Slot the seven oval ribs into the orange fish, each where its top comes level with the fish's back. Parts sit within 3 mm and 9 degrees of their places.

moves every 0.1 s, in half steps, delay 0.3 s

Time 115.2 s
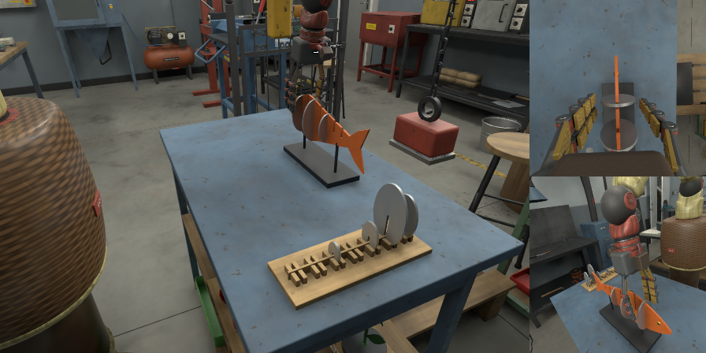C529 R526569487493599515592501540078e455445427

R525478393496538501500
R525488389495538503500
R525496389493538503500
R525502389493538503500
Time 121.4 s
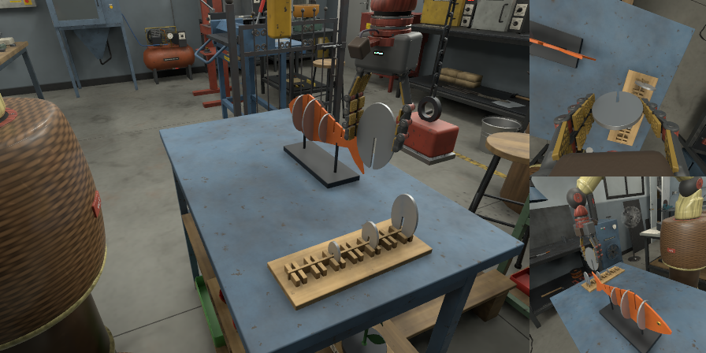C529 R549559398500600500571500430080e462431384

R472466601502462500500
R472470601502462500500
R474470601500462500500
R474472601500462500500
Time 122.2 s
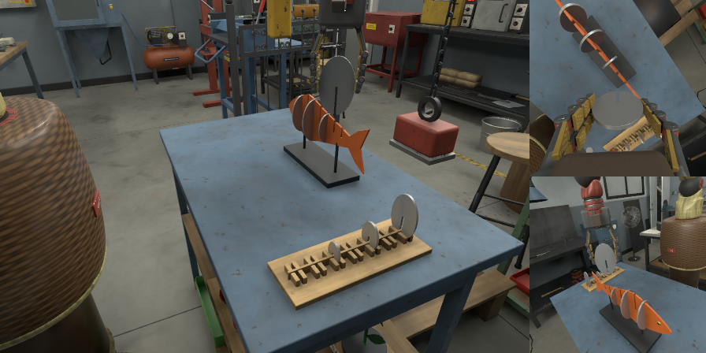C529 R538547442499600499598500479080e453426405

R475484599502462500500
R476488589502462500500
R480488576502462498500
R484492552502462498500
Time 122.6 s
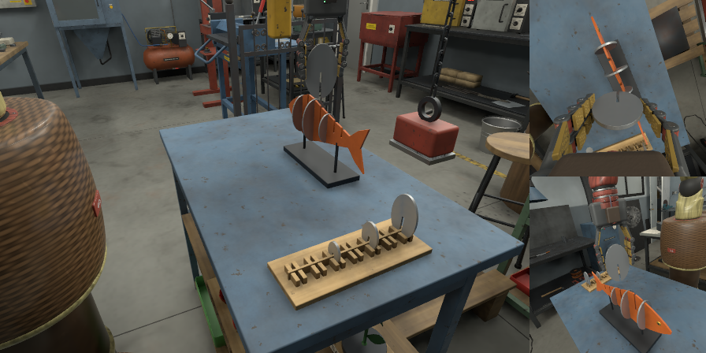C529 R532543464499600499600501507080e450428416

R489492533500464500500
R494494513500478500500
R498494502
R499494496502500500500
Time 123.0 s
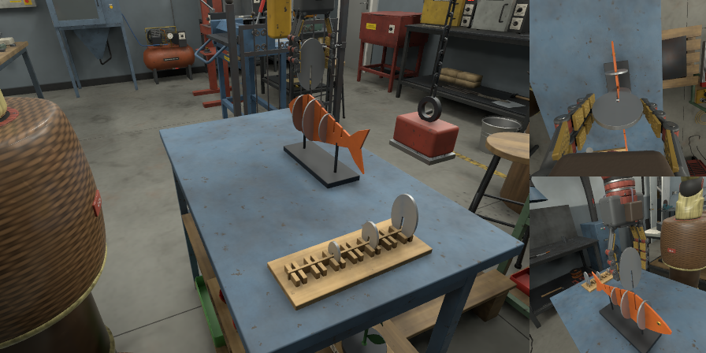C529 R529543480500600499594501534080e448431424

hold
hold
Re511506508
hold
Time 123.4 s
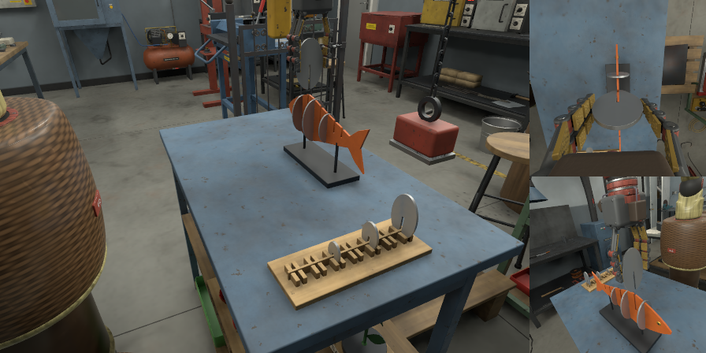C529 R529543481500600499592501540080e448432425

R497502495
R499512496
R499524496
R499532496
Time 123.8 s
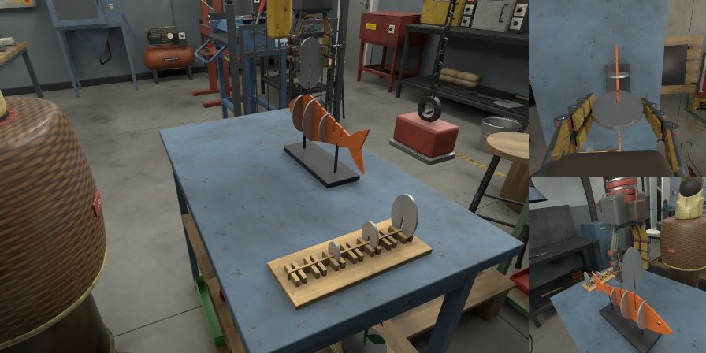C529 R529543481500600499592501540080e449431425

R499542496
R499552496
R496552497
R498546498
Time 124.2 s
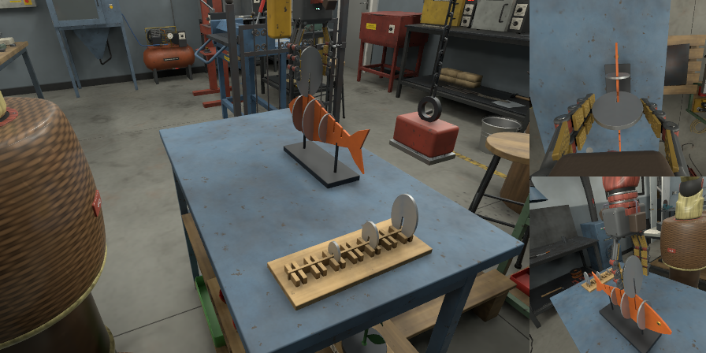C529 R529549481499600499592501540080e450434426

R496536497
R497530495
R498530498
R498546498
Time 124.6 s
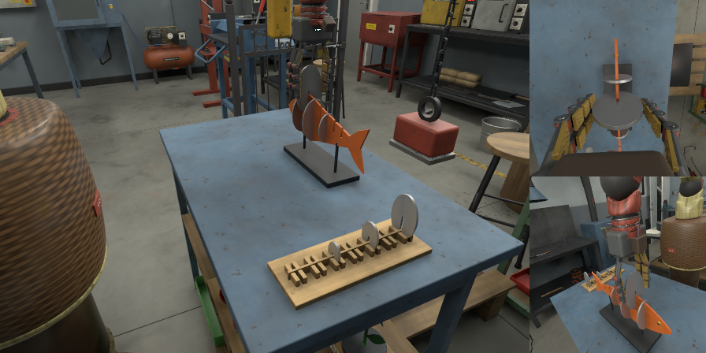C529 R529561481499600499592501540080e452440428

R498560500
R496552499
R496538497
R496524497
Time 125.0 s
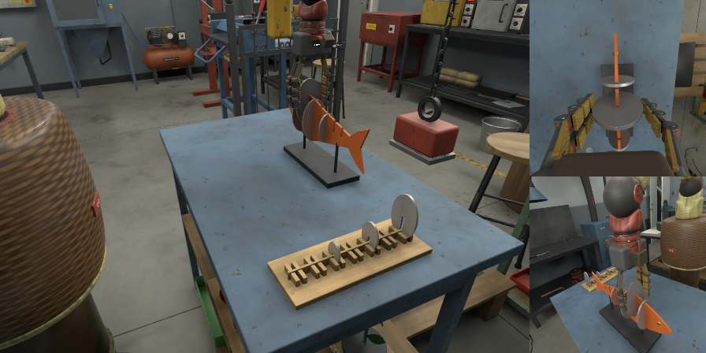C529 R529568481500600499592501540080e454445429

R496510497
hold
hold
R498494500
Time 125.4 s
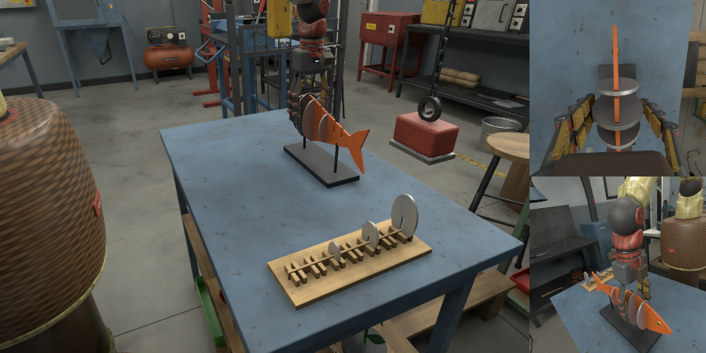C529 R529578480499600499592501540080e456450430

hold
R498496500500500500510
hold
hold
hold
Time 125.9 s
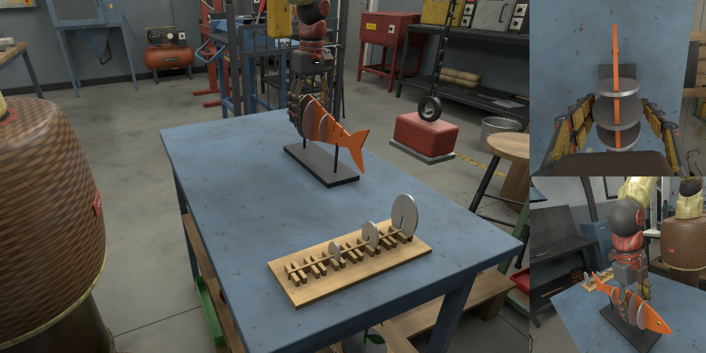C529 R529579480499600499592501540080e456451431

hold
hold
R497486493
R497470495
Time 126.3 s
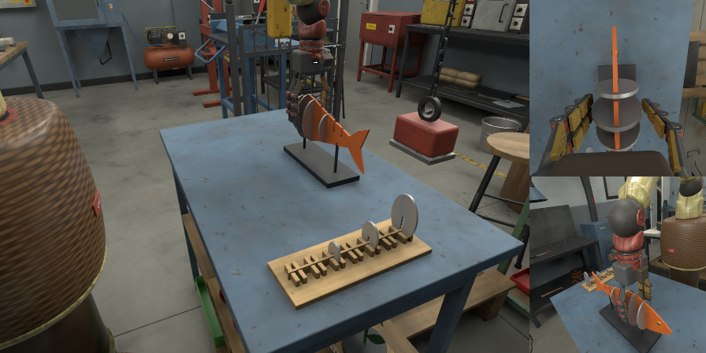C529 R529579481500600499592501540090e456451431

R498444498500500500484
R498420498
R499400492500508500500
R503394482500520500500
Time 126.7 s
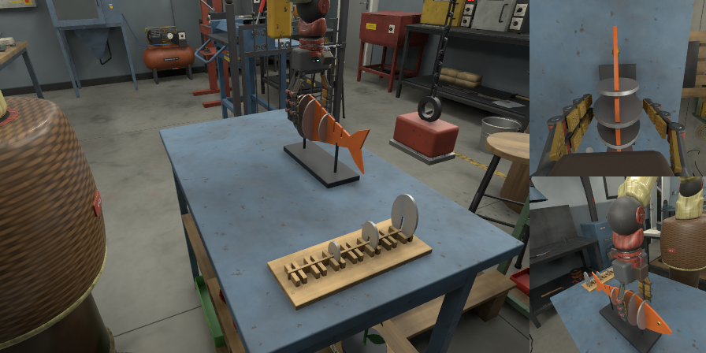C529 R529577481500600499592501540090e456449430

R509402467500530500500
R516420450500534502500
R521444428500536502500
R528466411500536502500
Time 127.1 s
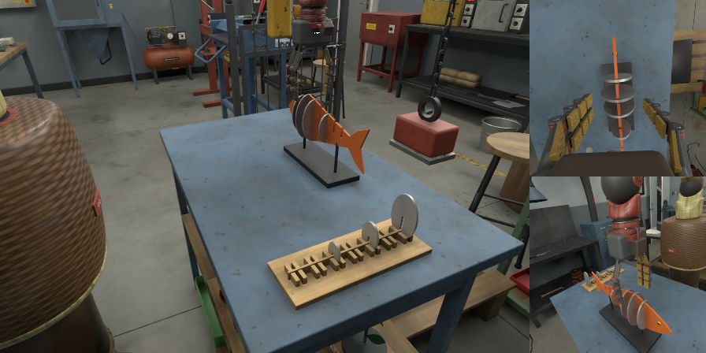C529 R529559479500600499594500534087e452438427

R532486400500536500500
R532500396500534500500
R532512398500534500500
R532518400500534500500
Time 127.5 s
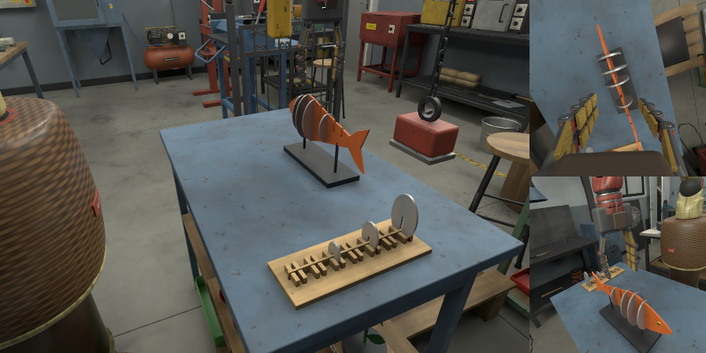C529 R534546466499600499600501509074e452430418

R530524399498536500500
R532526400498536500500
R529530401498534500500
R531532402500534500500
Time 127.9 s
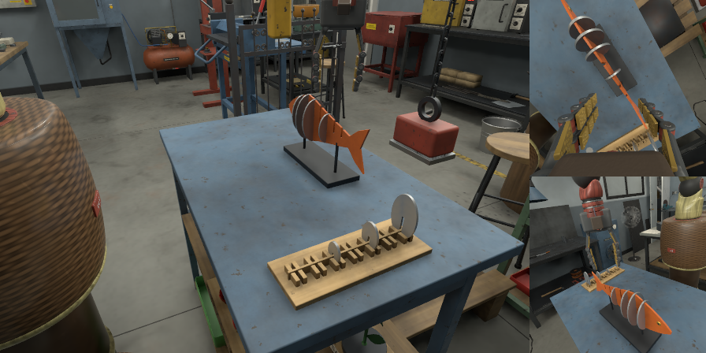C529 R541549445499600500599501483074e456429408

R531536404500534498500
R531538404500534498500
R527538405498534500500
R529540405498536500500
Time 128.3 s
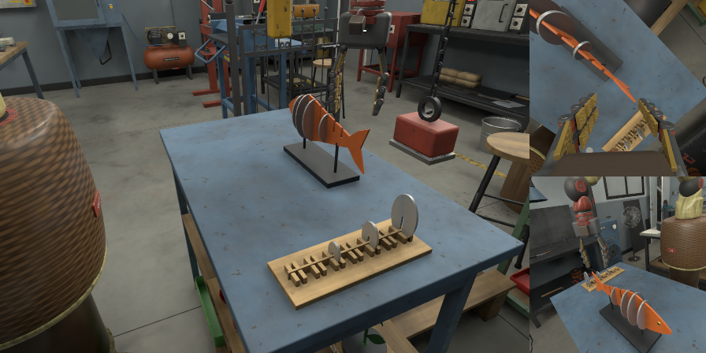C529 R548556424498600500591501458074e461433398

R529542405500536498500
R529542405500534498500
R526540413498534498500
R521536426498534500500
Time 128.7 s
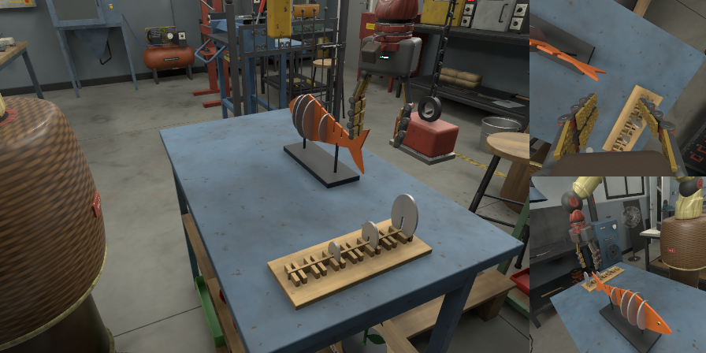C529 R555565404498600500577501436074e467439389

R517528444500534500500
R512516461500534498500
R505508479498528498500
hold
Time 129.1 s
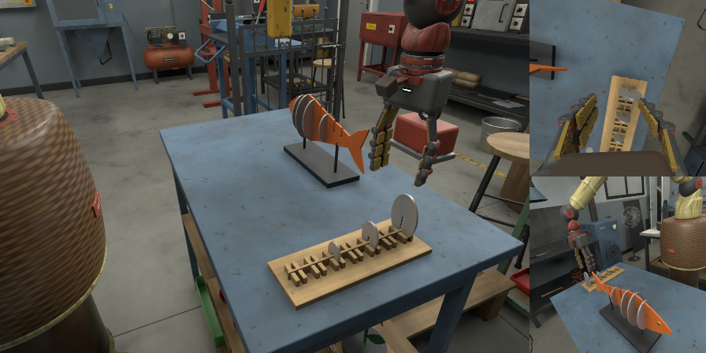C529 R560573388499600500561501421074e473447380

hold
hold
hold
R496510501
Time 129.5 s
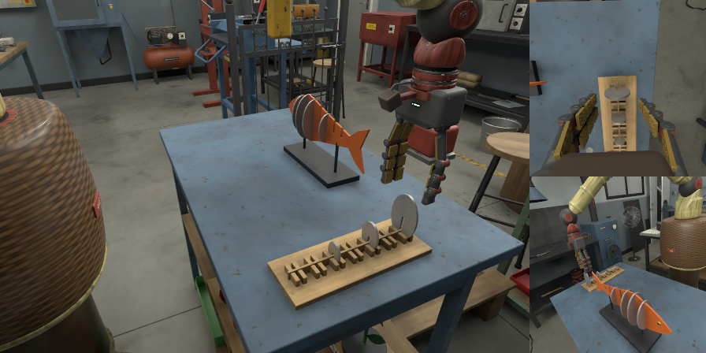C529 R563577380499600501542501409074e474450377

R496526501
R496548501
R500558500
R498556500
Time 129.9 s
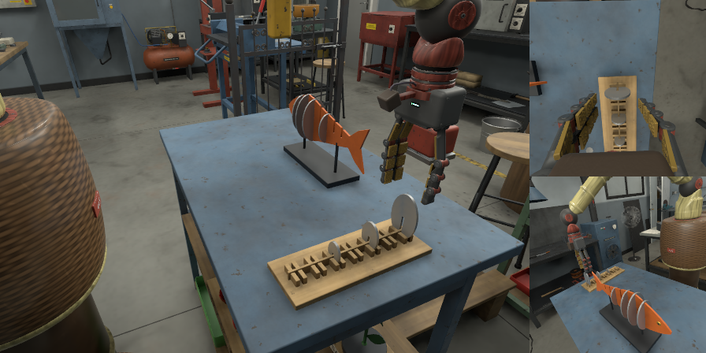C529 R563577381499600500542501409074e475450377

R496542499
R496528501
R496516501
R496506501
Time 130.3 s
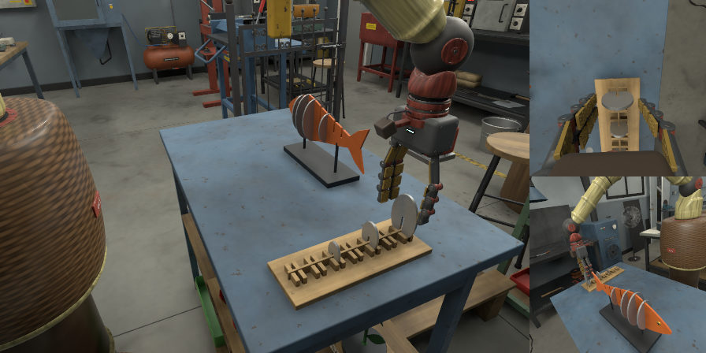C529 R563590381499600500542501409074e477459377

hold
R498496500500500500474
hold
hold
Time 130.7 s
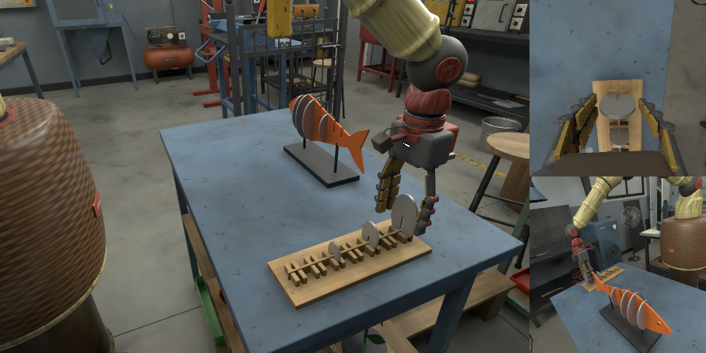C529 R563595381499600500542501409074e478462377

hold
hold
hold
hold
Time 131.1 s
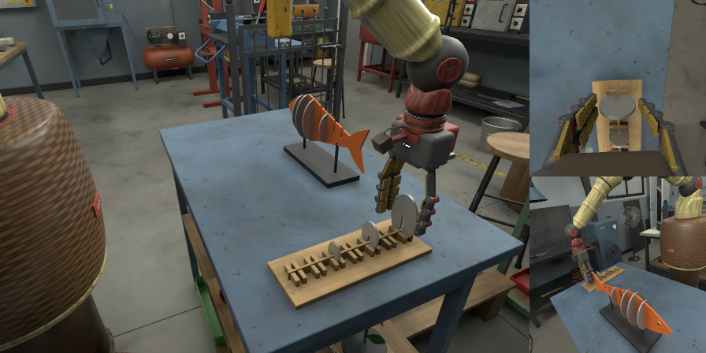C529 R563595381499600500542501409073e478462377

hold
hold
hold
R498480502
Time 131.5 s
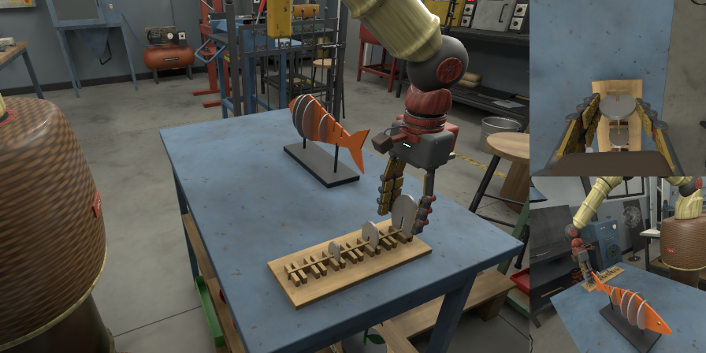C529 R563595381499600500542501409061e478462377

R498460502500498500500
R497428504500484498500
R493406507500470500500
R491394519500464500500
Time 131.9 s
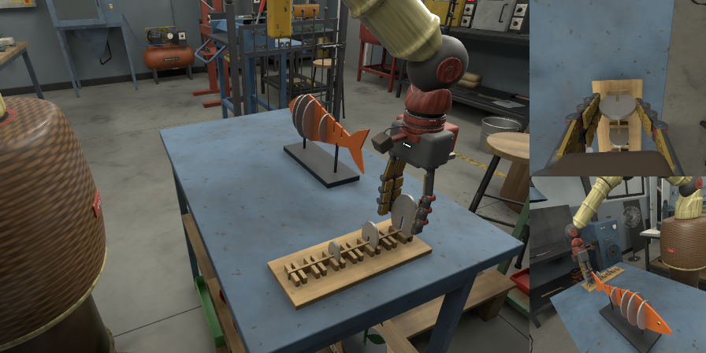C529 R563594381499600500542501409061e478461377

R487398532500462500500
R482408552500462500500
R477416567500462502500
R471428581500462502500
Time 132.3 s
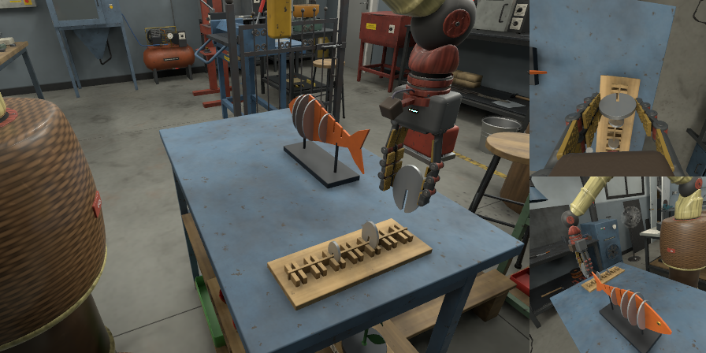C529 R562577382500600501558501418061e474449378

R470438586500462500500
R468448592500462500500
R467456594500462500500
R467464596500462500500
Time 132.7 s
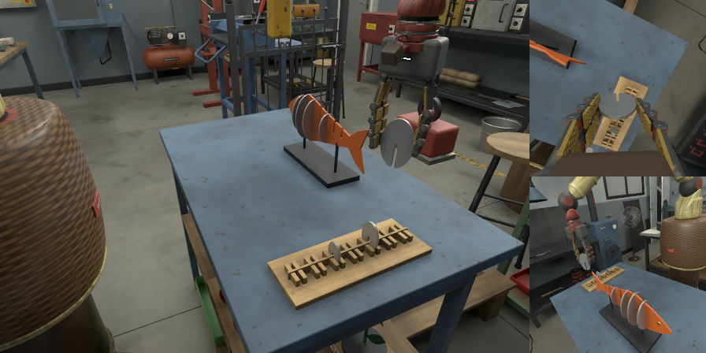C529 R558560395499600500578501438061e467437384

R467468598500462500500
R465474598502462500500
R465478598502462500500
R465484598502462500500
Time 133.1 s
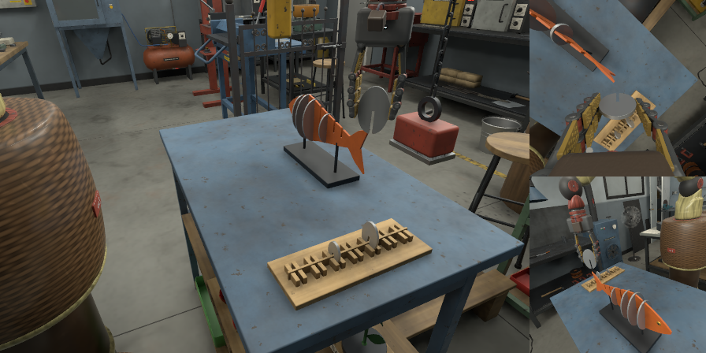C529 R553552413500600499591500459061e461431394

R466488600500462500500
R467496598500462500500
R467502596502462500500
R471506585502462500500
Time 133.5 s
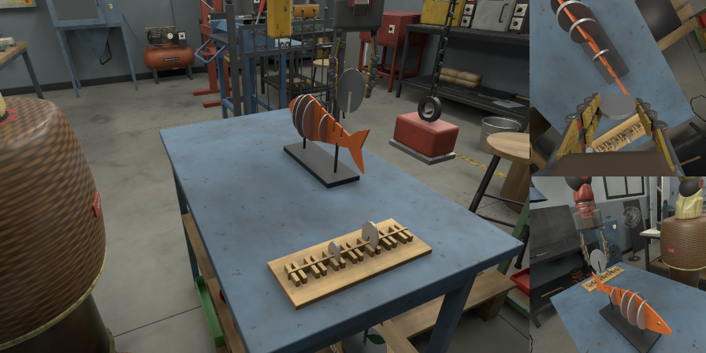C529 R545548437500600499599500489061e456429404

R475508569502462500500
R481508546502464500500
R488506528502466500500
R492498511502478500500
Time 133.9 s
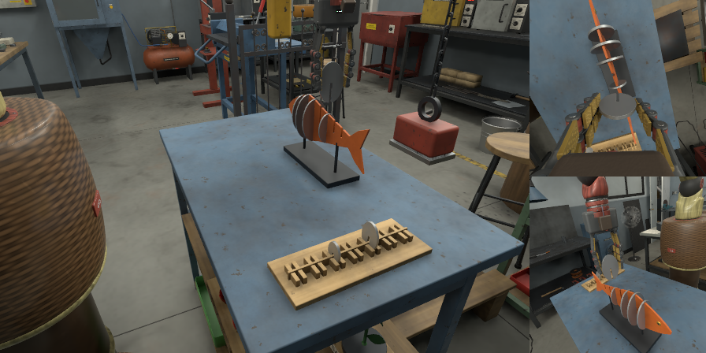C529 R538548457500600499598500517061e454431414

R496496501
Re511506506
hold
hold
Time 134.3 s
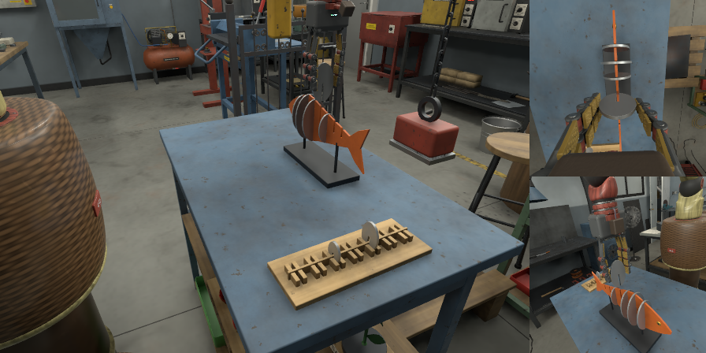C529 R536551465500600499592501540061e453433418

R499508496
R499518496
R499530496
R498536498
